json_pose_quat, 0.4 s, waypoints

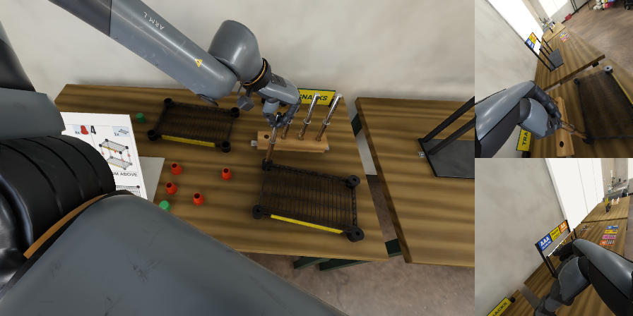R 466 -345 411, 59 61 -53, 72 -70 0, 96, tips 17 -13 122, 29 106 123, 6 107 125, -18 107 121. L 474 113 240, 3 -1 -100, -63 77 -3, 1, tips 17 -37 123, 24 -48 122, 6 -60 125, -14 -42 57. Base. Camera 110 32 644, 47 25 -85, 47 -88 0
{"right": {"position": [0.466, -0.345, 0.411], "rotation": [0.187, -0.806, -0.342, -0.446], "gripper": 0.096, "thumb": [0.017, -0.013, 0.122], "index": [0.029, 0.106, 0.123], "middle": [0.006, 0.107, 0.125], "ring": [-0.018, 0.107, 0.121]}, "left": {"position": [0.474, 0.113, 0.240], "rotation": [0.011, -0.337, 0.941, -0.009], "gripper": 0.001, "thumb": [0.017, -0.037, 0.123], "index": [0.024, -0.048, 0.122], "middle": [0.006, -0.060, 0.125], "ring": [-0.014, -0.042, 0.057]}, "base": [0.000, 0.000, 0.000]}

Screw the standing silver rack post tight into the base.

{"right": {"position": [0.466, -0.345, 0.410], "rotation": [0.190, -0.802, -0.348, -0.446]}, "left": {"position": [0.475, 0.112, 0.240], "rotation": [0.009, -0.244, 0.970, -0.005], "gripper": 0.000, "thumb": [0.019, -0.058, 0.114], "index": [0.023, -0.042, 0.119], "middle": [0.006, -0.045, 0.118], "ring": [-0.013, -0.042, 0.057]}}
